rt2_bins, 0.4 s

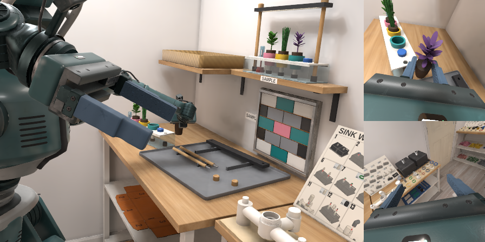R 479 -304 424, 91 7 -40, 8 -100 0, 110. L 205 846 135, -38 82 -42, 91 42 1, 38. Base. Camera 603 -658 517, -24 94 -24, 96 26 5

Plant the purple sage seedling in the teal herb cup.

0 128 128 128 128 128 128 0 119 132 133 128 128 128 174 128 128 128
